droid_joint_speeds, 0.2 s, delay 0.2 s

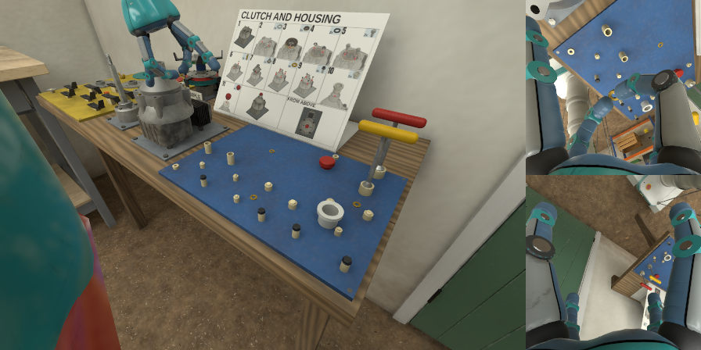R joints 121 70 -78 96 127 -109 -32, 383 -249 1301, 0 0 -100, 0 100 0, 126, tips 0 -73 123, 72 0 123, 0 72 123, -72 0 123. L joints 9 120 -36 118 -57 42 25, 323 485 979, 18 -22 -96, 92 39 8, 7, tips 0 11 111, 85 0 118, 0 -10 111, -83 0 118. Torso joints 482. Base. Head 47 37. Camera 135 64 1089, 54 58 -61, 73 -68 0

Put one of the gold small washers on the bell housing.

[0.00, 0.00, 0.00, 0.00, 0.00, 0.00, 0.00, 0.00, 0.000, 0.000, 0.000, 0.000, 0.000, 0.000, 0.000, 0.000, 0.000, 0.000, 0.000, 0.000, 0.29, 0.15, -0.65, -0.59, 0.72, 0.31, -1.13, 1.00, 0.000, 0.000, 0.000, 0.000, 0.000, 0.000, 0.000, 0.000, 0.000, 0.000, 0.000, 0.000, 0.000, 0.000, 0.000, 0.00, 0.00, 0.00]
